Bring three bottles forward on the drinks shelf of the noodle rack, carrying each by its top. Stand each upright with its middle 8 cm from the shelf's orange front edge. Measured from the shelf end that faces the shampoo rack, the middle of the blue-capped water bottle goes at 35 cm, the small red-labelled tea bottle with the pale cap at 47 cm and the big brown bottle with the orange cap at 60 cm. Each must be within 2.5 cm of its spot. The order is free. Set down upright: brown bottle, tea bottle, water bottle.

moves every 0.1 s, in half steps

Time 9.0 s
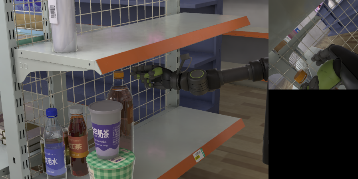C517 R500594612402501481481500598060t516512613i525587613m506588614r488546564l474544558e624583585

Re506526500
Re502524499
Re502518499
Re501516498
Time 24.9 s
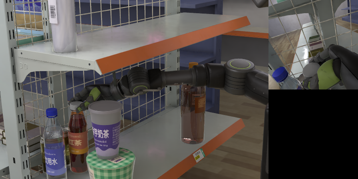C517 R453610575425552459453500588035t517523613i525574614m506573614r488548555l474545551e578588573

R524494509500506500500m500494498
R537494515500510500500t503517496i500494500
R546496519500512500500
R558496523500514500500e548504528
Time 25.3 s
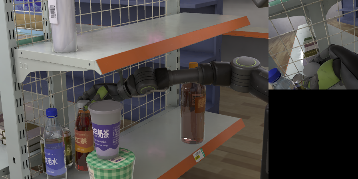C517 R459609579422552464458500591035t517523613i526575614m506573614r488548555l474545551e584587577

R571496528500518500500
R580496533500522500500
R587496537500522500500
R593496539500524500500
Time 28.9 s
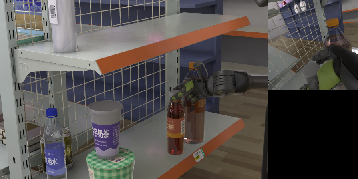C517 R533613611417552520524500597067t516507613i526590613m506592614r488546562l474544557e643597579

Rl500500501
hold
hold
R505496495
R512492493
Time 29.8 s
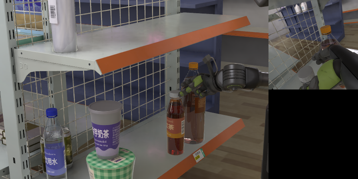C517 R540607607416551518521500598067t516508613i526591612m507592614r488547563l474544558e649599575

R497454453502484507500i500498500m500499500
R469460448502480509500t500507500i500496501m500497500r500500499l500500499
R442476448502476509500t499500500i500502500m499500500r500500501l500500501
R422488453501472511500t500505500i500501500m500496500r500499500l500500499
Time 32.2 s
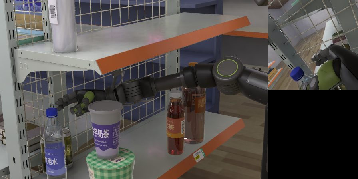C517 R446609570433528431429500570059t516513613i526588613m507588614r488546564l474544558e569585564

hold
R502498501500500500500
hold
R501498498
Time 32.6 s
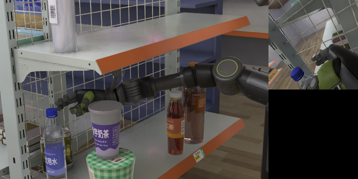C517 R446609571433528431429500570059t516513613i526588613m507588614r488546564l474544558e569585564

R497498495
R493500490
R485500481
R475502472
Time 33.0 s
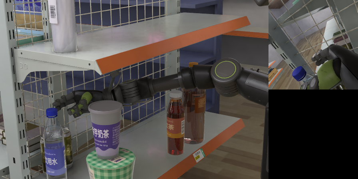C517 R444609568433527431429500570059t516513613i526588613m507588614r488546564l474544558e567585563

R469502464
R467502464
R470502467t500505500i500499500m500494500
R480500476t500511500i500494501m500489500
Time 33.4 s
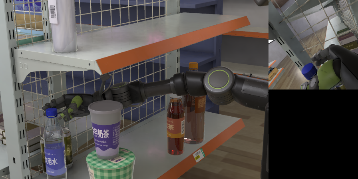C517 R437610561433528431428500570055t516515614i526587613m507585614r488546564l474544558e561589555

R489500487t500511500i500493501m500488500
R495498495t500511500i500493501m500488500
Rt500510500i500490501m500495500
Rt500503500i500489500m500495500
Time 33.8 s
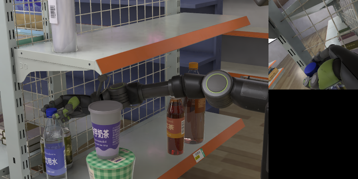C517 R436610560433528431429500570031t516528614i526577614m507573614r488546564l474544558e559591552

Rt500504500i500490500m500496500
Rt500502499i500503500m500498500
Rt501509497i499502500m500497499r500500498l500500499
Rt502515495i499499500m500495498l500500498
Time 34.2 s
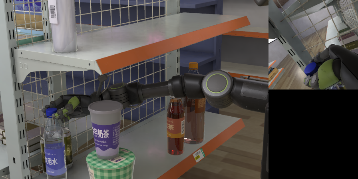C517 R436610561433528431429500570028t516529613i525574614m507571614r488547563l474544557e559591552

Rt502515496i499495500m500493498r500500498l501500498
Rt501515496i500493500m499491498r500500498l501500498
R502498499r500500498l501500498
Rr500500498l500500498
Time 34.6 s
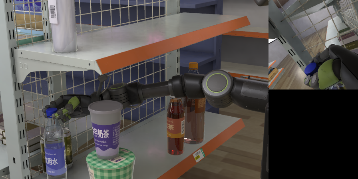C517 R436610561433528431429500570026t516529613i525572614m507570614r488547560l475544555e559591553

R501496498t502516495i500496500m500493498r500500498l500500498
R501494498
R501488498r500500498l500500498
R502478499
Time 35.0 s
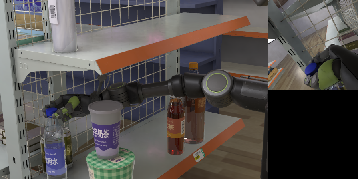C517 R436610560433528431429500570025t515530613i526572614m507570614r488547558l475544552e559591552

R502474499
R502476499r500500498l500501499
R502484499
hold
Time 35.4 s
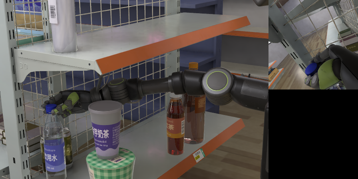C517 R436606560433528431429500570025t515530613i526572614m507570615r488547556l475545551e559589552

hold
hold
Rt505515495m499492497r500501499l499501500
hold
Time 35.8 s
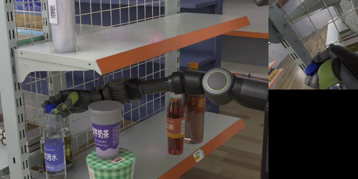C517 R436606561433528431429500570025t515530613i526573614m507570614r488547556l474545551e559589552

R504494499
R506494500
hold
hold
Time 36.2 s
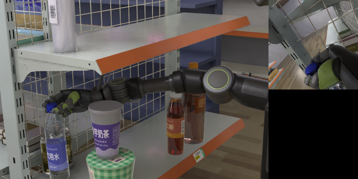C517 R436606561433528431429500570025t516530613i526573614m506570614r488547555l474546551e560588553

hold
R507496498
R512496501
R521496506500498500500
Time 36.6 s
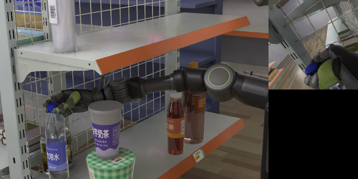C517 R437606561433528431429500570025t516530613i526573614m506570614r488547555l474546551e561587554

R528496510
R538496519
R549496526
R559494535500502500500
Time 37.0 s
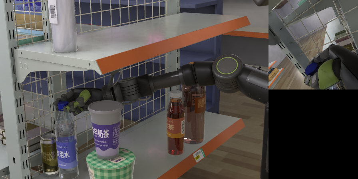C517 R445606566433527431429500570025t516530613i526573614m506570614r488547555l474546551e568583563

R568496540500504500500
R575496542500506500500
R581496544500510500500
R586496541500514500500
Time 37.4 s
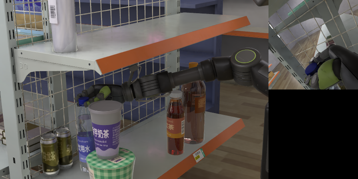C517 R461606575428527436434500575025t516530613i526573614m506570614r488547555l474546551e584581575

R589498538500518500500
R591500530501520498500
R595498523501522498500
R598498515500526500500
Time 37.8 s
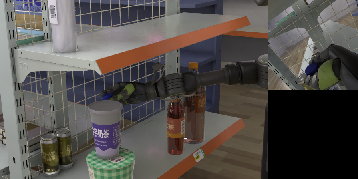C517 R480606582419528448446500584025t516530613i526573614m506570614r488547555l474546551e605587584

R602498512500528500500
R601496510502528501500e596534500
R598496507500528500500
R588500506500526500500
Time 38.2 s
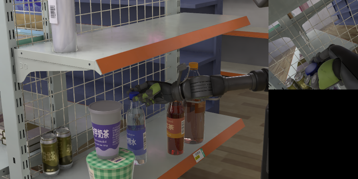C517 R500606585410528467465500594025t516530613i526573614m506570614r488547555l474546551e625594585

R580502504500524500500
R567504505500520500500
R555506503500516500500
R541506501500512500500
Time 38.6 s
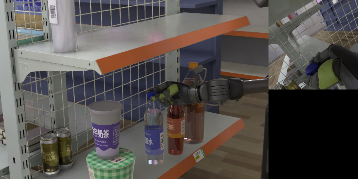C517 R513607587406527479478499598025t516530613i526573614m506570614r488547555l474546551e637597581

R529506500500508500500
R515508498t503515496i499494499m500493498
R507506498500502500500
R502506499
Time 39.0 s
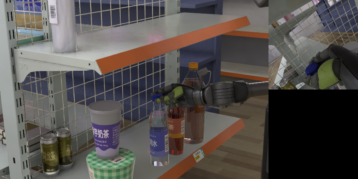C517 R516608587405527482481500598024t516530613i525571614m506570614r488547555l474546551e641598580

hold
R501500498
R499500498t502511497i500497500m500494498
Rt501504499i500499500m500498499
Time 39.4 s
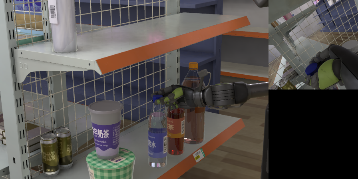C517 R516609587405527482481500598025t515530613i525572614m506570614r488547555l474546551e641598580

Rt500499500i500500499m500501500
Rt500499500i500501500m500501500
Rt501499500i500502500m500502500
Rt501498500i500503500m500503500
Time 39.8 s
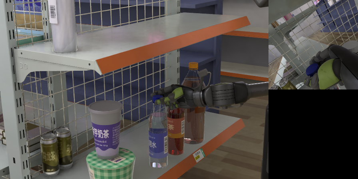C517 R516609587405527482481500598029t515528613i525574614m506572614r488547555l474546551e641598580

Rt501493500i500506500m500508500r500500501l500500501
Rt501486499i500513499m500512500r500499504l500500502
R501500498t501482499i501515499m500513500r500499503l500499503
Rt500488500i501510499m500509500r500499505l501498505
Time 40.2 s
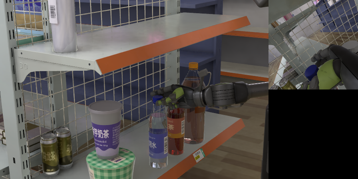C517 R516609587405527482481500598057t516513613i525588613m507585614r488547559l474545553e641598580

Rt500496500i500504500r500500505
Ri500499500l500499503
Rl500500502
hold
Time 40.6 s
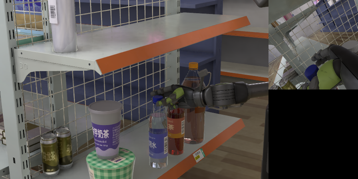C517 R516609587405527482481500598060t516511613i526588613m507588614r488547563l474544558e641598580

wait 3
R498500499
R496500499
hold
R499500498
hold
hold
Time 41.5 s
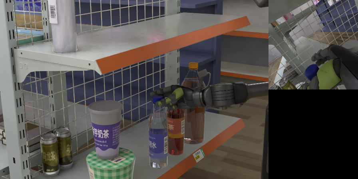C517 R516609587405527482481500598060t516511613i526588613m507588614r488547563l474544558e640598580

R506498500
R514494502
R526490503500498500500
R536486506500496500500
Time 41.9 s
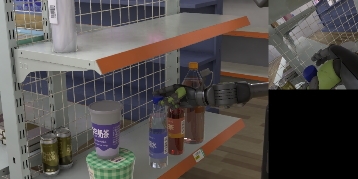C517 R519609588406527482481500598060t516511613i526588613m507588614r488547563l474544558e643598579

R545476511500492500500
R545466511500488500500
R537458510500486500500
R523456508500486500500
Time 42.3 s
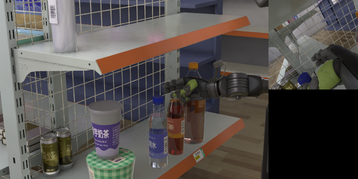C517 R528603590407527475474500597060t516511613i526588613m507588614r488547563l474544558e653601572

R510464507500488500500
R505476504500492500500
R502488501
R500494500
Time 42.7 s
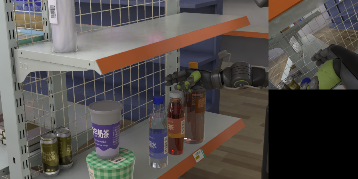C517 R529597591409527469468500595060t516511613i526588613m507588614r488547563l474544558e655601571

hold
hold
hold
hold
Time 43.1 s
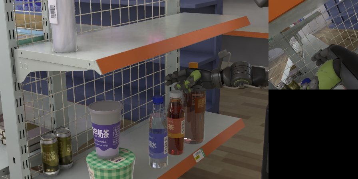C517 R529597591409527470468500595060t516511613i526588613m507588614r488547563l474544558e655601571

hold
hold
hold
hold
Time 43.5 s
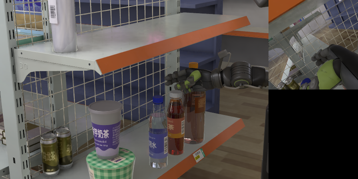C517 R529597591409527470468500595060t516511613i526588613m507588614r488547563l474544558e655601571

done
